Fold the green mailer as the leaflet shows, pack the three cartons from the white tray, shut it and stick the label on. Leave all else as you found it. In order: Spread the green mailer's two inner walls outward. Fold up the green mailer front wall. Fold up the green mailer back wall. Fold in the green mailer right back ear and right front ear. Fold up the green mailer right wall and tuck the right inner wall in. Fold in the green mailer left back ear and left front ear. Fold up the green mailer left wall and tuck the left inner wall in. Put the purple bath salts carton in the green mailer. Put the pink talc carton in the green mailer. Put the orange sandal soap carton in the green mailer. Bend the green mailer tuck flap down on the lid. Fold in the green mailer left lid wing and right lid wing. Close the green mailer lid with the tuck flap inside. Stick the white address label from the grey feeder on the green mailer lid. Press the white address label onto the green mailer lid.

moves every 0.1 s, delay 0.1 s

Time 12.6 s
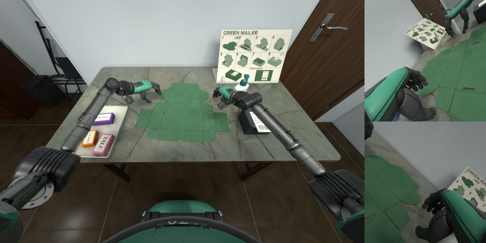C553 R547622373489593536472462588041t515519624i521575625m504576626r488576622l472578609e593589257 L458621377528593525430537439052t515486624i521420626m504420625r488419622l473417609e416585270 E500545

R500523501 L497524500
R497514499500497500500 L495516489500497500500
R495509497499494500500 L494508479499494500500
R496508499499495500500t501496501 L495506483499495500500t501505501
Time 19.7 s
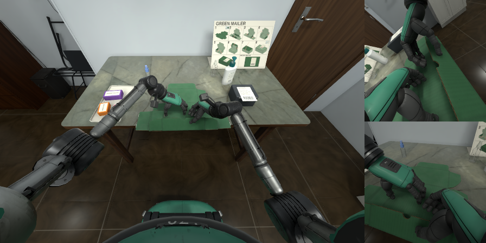C553 R511624347442582493499507600041t516519625i521575625m504575626r488576622l472578609e569604249 L487630358499600502402499481081t515501624i521405626m502404625r488405622l472406607e430581281 E500545

Lm504497502
R501502504500500500500t502507498i500502500m500501499r500501500l500501500 Lt500496500i500503499m503501501r500503500l500503501
R503499505498499500500t501500499i500507500m500507499r500507500l500507500 Lt500491500i500508500m502508501r500508500l500509502
R505495505497498500500t501492500i500512500m500512500r500512500l500511500 Lt500487500i500512500m501512500r500512500l500507501
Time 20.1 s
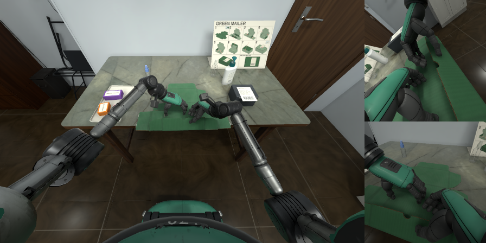C553 R511624347442581493499508600040t517520624i521576625m504576625r488577622l472579609e569604249 L488630358499600502402500481078t515499624i521407625m503404625r488407622l473409609e430581281 E500545

R505491496502498500500t499490500r500510500 Li500507501m501513501r500510500l500503500
R503489484508499500500t498491500 Lt500496500i501507500m501513500r500505500l499498499
R502491477511500500500t498495500l500501500 Lt500497500m501505500r500503500l499497498
R500493477509500498500t498497500 L494509497i501506500m501505500r500501500l499496498
